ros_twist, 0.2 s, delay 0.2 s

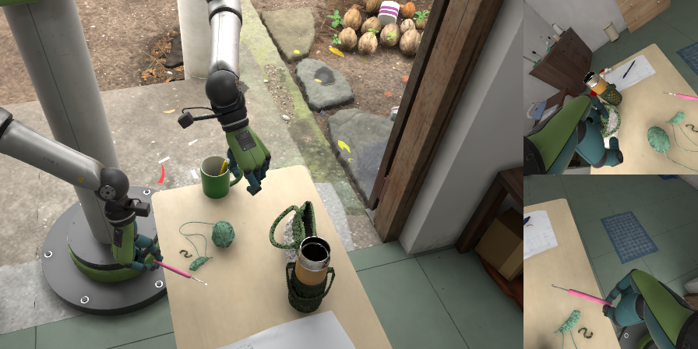R 468 57 51, 11 57 -81, 53 -73 -44, 0, tips 15 38 124, 16 55 125, 7 45 63, -10 43 56, -22 42 51. L 458 286 204, 0 0 -100, -99 -14 0, 22, tips 17 -21 107, 17 -73 108, 6 -43 74, -9 -40 66, -22 -39 60. Camera 1083 -15 1002, -59 33 -74, 45 89 4

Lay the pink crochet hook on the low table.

right_twist: {linear: {x: 0.011, y: 0.001, z: -0.065}, angular: {x: 0.00, y: 0.00, z: 0.00}}
right_gripper: {position: 0.000}
right_thumb: {thumb_x: 0.000, thumb_y: 0.000, thumb_z: 0.000}
right_index: {index_x: 0.000, index_y: 0.000, index_z: 0.000}
right_middle: {middle_x: 0.000, middle_y: 0.000, middle_z: 0.000}
right_ring: {ring_x: 0.000, ring_y: 0.000, ring_z: 0.000}
right_little: {little_x: 0.000, little_y: 0.000, little_z: 0.000}
left_twist: {linear: {x: 0.000, y: 0.000, z: 0.000}, angular: {x: 0.00, y: 0.00, z: 0.00}}
left_gripper: {position: 0.022}
left_thumb: {thumb_x: 0.000, thumb_y: 0.000, thumb_z: 0.000}
left_index: {index_x: 0.000, index_y: 0.000, index_z: 0.000}
left_middle: {middle_x: 0.000, middle_y: 0.000, middle_z: 0.000}
left_ring: {ring_x: 0.000, ring_y: 0.000, ring_z: 0.000}
left_little: {little_x: 0.000, little_y: 0.000, little_z: 0.000}
